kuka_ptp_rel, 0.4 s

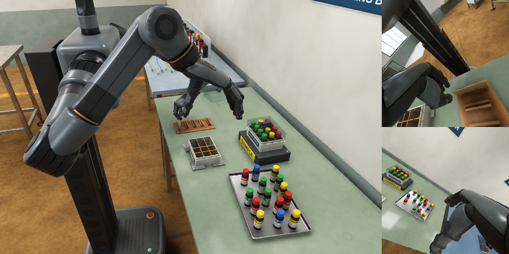R joints -16 75 57 127 88 -97 21, 402 -454 490, 0 0 -100, 100 0 0, 96, tips 17 -13 122, 29 106 123, 6 107 125, -18 107 121. L joints 40 60 -59 114 102 -88 -102, 376 165 101, 0 -3 -100, 92 40 -1, 16, tips 17 -31 123, 25 -64 124, 6 -63 124, -13 -41 66. Torso joints 807. Base. Camera 298 -980 797, 9 83 -56, 99 -11 -1

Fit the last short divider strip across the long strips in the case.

L: PTP_REL {A1 -1.00, A2 1.64, A3 -3.22, A4 0.36, A5 -4.19, A6 -4.43, A7 -11.86}
L: GRIP(15.9)
